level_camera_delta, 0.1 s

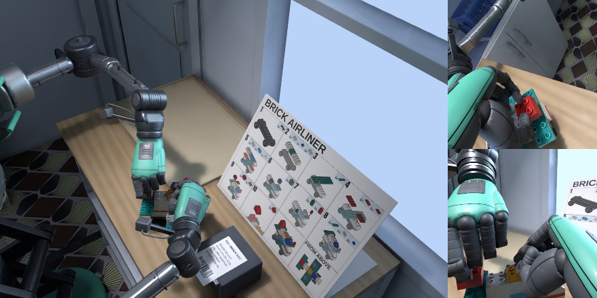R -117 762 657, -41 55 73, 50 -54 68, 0, tips 21 44 80, 17 48 124, 6 44 75, -10 40 66, -22 39 60. L -188 770 662, 1 100 -1, 4 1 100, 8, tips 18 -31 107, 18 -62 108, 7 -45 64, -11 -43 57, -22 -42 51. Base. Camera 1717, 0 69 72, 100 0 0

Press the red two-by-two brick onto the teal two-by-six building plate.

R500501500t500501500i500500500m500500500r500500500l500500500 L503510500500501499492t500495498i501506497m500501500r500500500l500500500 B500500500
